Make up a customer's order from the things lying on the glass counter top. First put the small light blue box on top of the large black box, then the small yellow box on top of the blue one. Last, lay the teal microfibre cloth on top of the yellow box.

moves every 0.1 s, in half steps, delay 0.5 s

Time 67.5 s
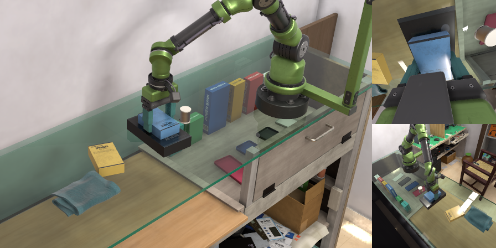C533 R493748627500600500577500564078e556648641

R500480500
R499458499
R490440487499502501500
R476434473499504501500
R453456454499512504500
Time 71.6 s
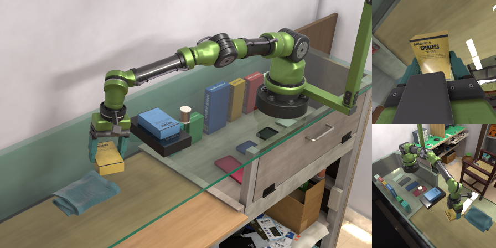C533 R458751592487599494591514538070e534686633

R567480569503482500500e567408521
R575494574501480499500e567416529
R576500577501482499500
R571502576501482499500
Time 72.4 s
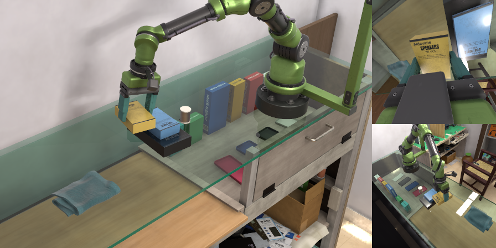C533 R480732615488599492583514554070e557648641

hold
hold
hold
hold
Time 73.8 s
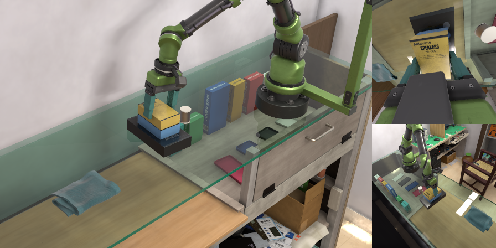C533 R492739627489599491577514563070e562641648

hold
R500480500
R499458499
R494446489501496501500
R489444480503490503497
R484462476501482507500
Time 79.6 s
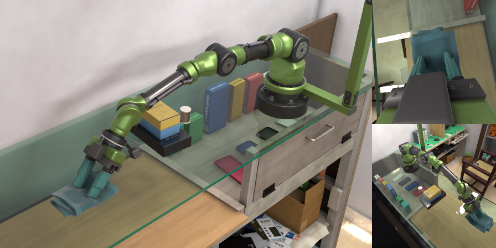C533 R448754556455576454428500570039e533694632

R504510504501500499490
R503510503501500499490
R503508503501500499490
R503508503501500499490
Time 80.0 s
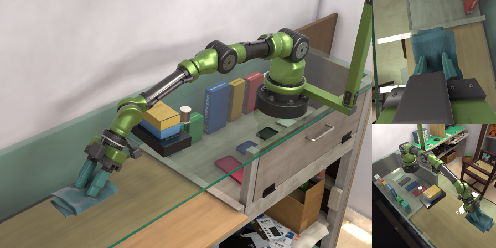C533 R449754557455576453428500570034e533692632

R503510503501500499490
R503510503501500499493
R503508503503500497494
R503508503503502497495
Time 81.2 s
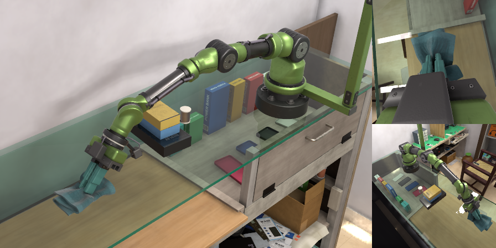C533 R449754557455576454428500570010e533692632

R504404504
R509402508
R514412520500504500500
R521428535500508500500
R523452539500518500500
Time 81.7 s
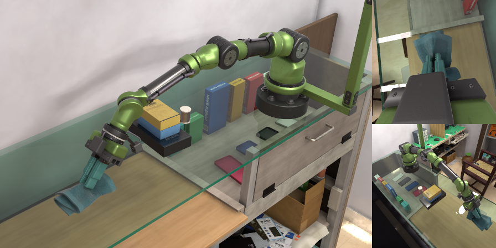C533 R449745557455577454428500570009e534685633

R517474534500528500500
R514488531500534500500
R516492535500536500500
R520494539503536500500
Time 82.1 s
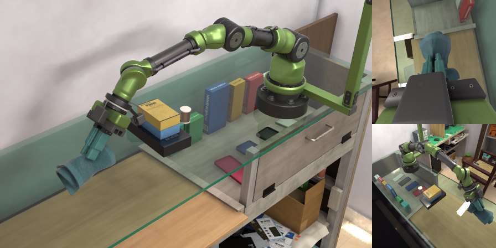C533 R452725561454577455430500571009e539669636

R523498545503538500500
R527500549500538500500
R529500551500536500500
R529500551500536500500
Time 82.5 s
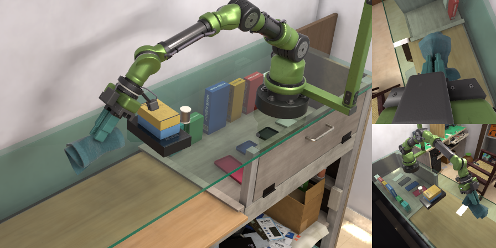C533 R456720568446576465446501584009e549659634

R530500552500536500500
R530500552500536500500
R530500552501538499500
R530500552501538499500
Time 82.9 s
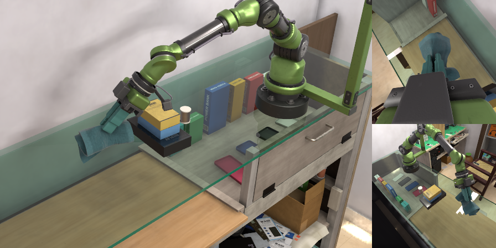C533 R462719579438576481471500596009e561654631

R531502551500536500500
R531502551500536500500
R531500551500536500500
R531500551501536499500
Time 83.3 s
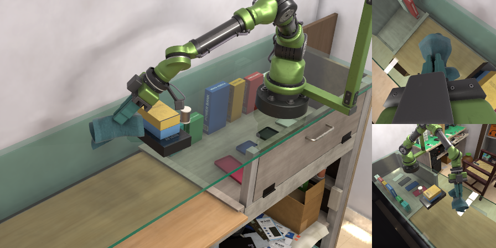C533 R468719590436576498497500600009e571652628

R533500552501538499500
R534500551500538500500
R533500549500536500500
R534502551501536499500
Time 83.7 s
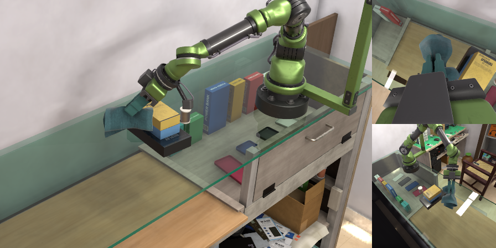C533 R475719602437576515524501597009e578652626

R536502549501536499500
R533500546500534500500
R531500545500532500500
R523504534501526499500
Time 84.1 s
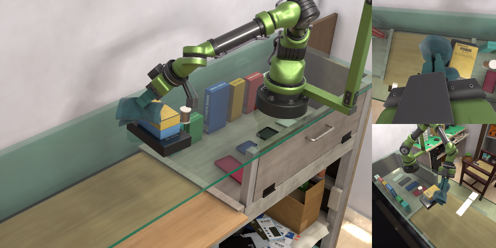C533 R482719613444577531550501587009e584653625

R514510520501516499500
R506508511
hold
R499500499500502500500
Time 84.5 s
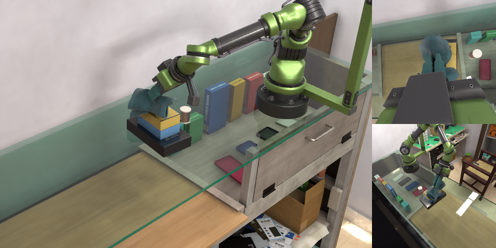C533 R490719624454577545570501571009e587653624

hold
hold
hold
hold
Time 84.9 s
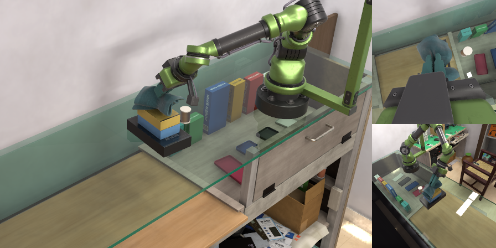C533 R493721628459577549577500564009e587654623

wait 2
R501512501
R503524500
R501528499
R500530500
R500528500
R500522500500500500540
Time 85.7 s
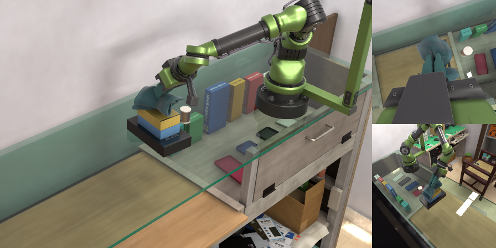C533 R492721628459577549577500564009e587655623

R500514500500500500540
R500508500500500500540
R500504500500502500540
R503504500500502500540
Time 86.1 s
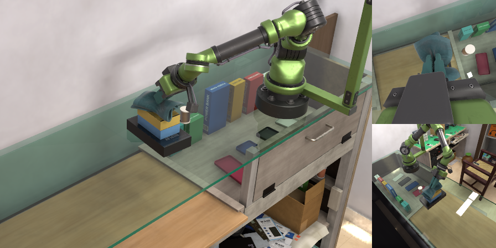C533 R493727628459577550577500564009e586657621

R500502500500500500527
hold
hold
hold
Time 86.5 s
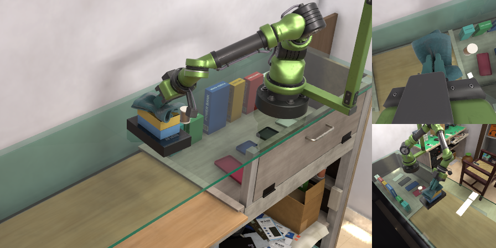C533 R492729628459576550577500564021e586658620

hold
hold
R500486500
R500466500
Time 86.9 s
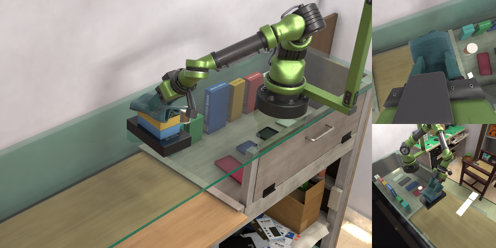C533 R493730628459576550577500564055e586658620

R501444499500500500503
R504428496500500500528
R507424490
R510430487500500500533
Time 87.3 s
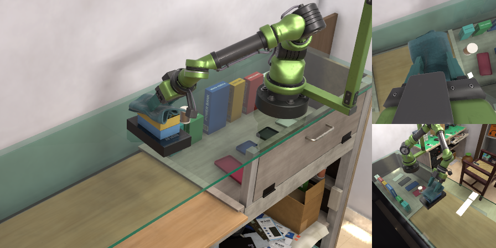C533 R493729628459576550577500564056e586658620

R508446489
R507464493
R503484497
hold
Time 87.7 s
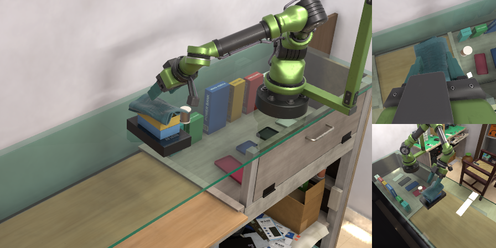C533 R493716627459577550577500564068e588652625

R500500500
hold
hold
hold
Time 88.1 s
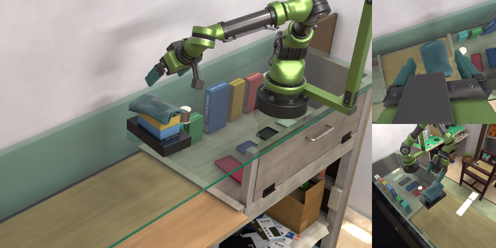C533 R495705625459577549577500564094e589650627

hold
hold
hold
hold
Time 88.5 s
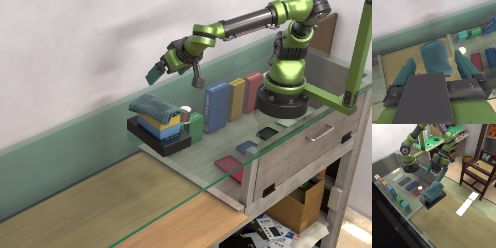C533 R495705625459576550577500564094e589650627

hold
hold
hold
hold
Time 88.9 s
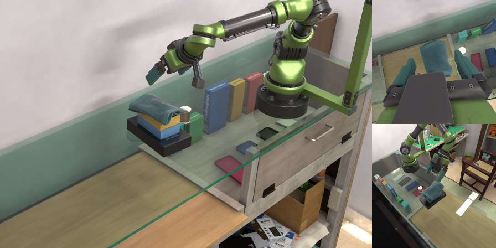C533 R495705625459576550577500564094e589650627

done
